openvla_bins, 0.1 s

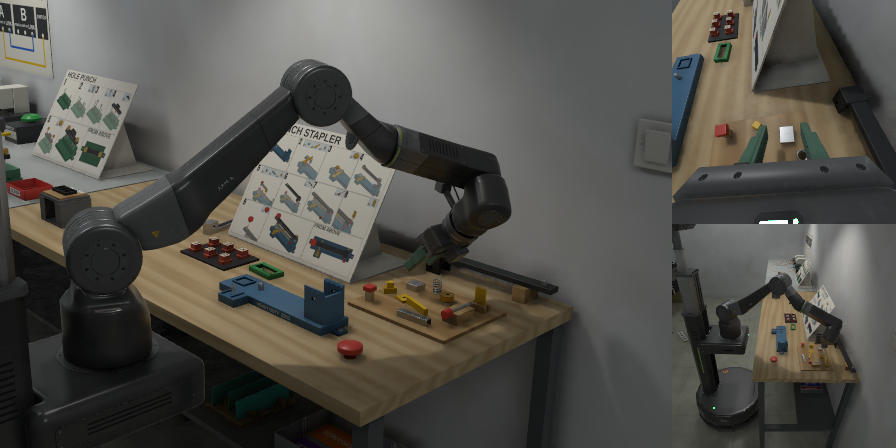R 168 74 1730, -47 50 73, 77 -18 62, 46. Base. Camera 668, 2 -95 -30

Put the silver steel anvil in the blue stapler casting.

128 128 129 128 128 128 107 128 128 128
